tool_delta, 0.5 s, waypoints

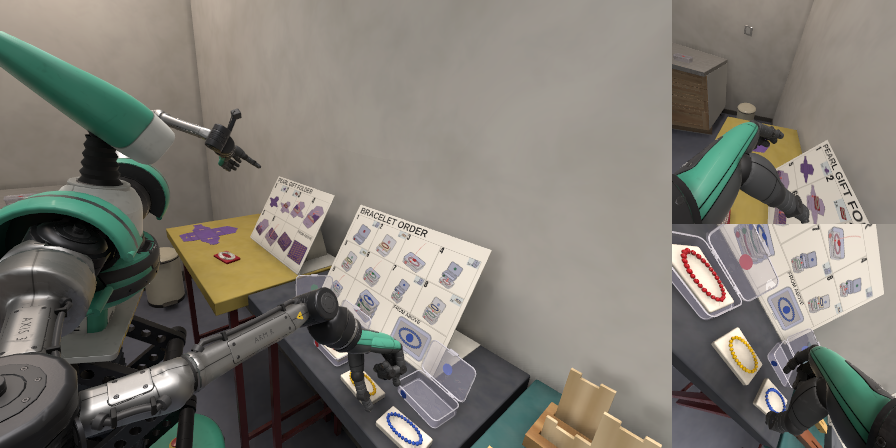R 95 461 433, 29 91 -31, 74 -1 67, 41, tips 14 8 124, 15 85 126, 6 43 74, -10 40 66, -21 39 60. L -312 167 1127, 52 58 63, 77 0 -64, 96, tips 15 12 123, 21 -106 124, 4 -106 125, -13 -107 122, -28 -104 102. Base. Camera 521, 1 32 95, 100 -3 0

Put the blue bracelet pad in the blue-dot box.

R493498505501499502501t500500500i500499500m500500500r500500500l500500500 L500500500 B500500500
